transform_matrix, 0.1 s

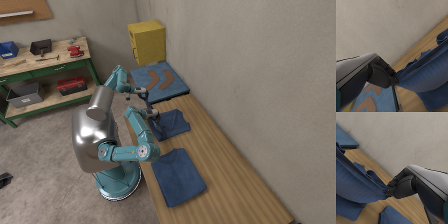R 458 -116 1071, 26 0 -97, 97 -1 26, 0, tips 17 39 125, 22 52 126, 4 44 124. L 460 122 1070, 26 0 -97, -97 0 -26, 0, tips 15 -36 125, 21 -50 125, 4 -50 125. Base. Camera 268 -788 1924, 26 62 -75, 91 -40 -2
right matrix: 0.006 0.966 0.259 0.458 1.000 -0.005 -0.004 -0.116 -0.003 0.259 -0.966 1.071; gripper: 0.000; thumb: 0.017 0.039 0.125; index: 0.022 0.052 0.126; middle: 0.004 0.044 0.124
left matrix: -0.002 -0.967 0.257 0.460 -1.000 0.002 0.000 0.122 -0.001 -0.257 -0.967 1.070; gripper: 0.000; thumb: 0.015 -0.036 0.125; index: 0.021 -0.050 0.125; middle: 0.004 -0.050 0.125
base: 0.000 0.000 0.000

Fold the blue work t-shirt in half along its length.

right matrix: 0.006 0.967 0.256 0.463 1.000 -0.005 -0.006 -0.116 -0.005 0.256 -0.967 1.052; thumb: 0.021 0.081 0.102; index: 0.017 0.023 0.110; middle: 0.006 0.034 0.118
left matrix: -0.003 -0.967 0.254 0.464 -1.000 0.003 0.000 0.123 -0.001 -0.254 -0.967 1.052; thumb: 0.021 -0.079 0.102; index: 0.018 -0.023 0.110; middle: 0.005 -0.036 0.117
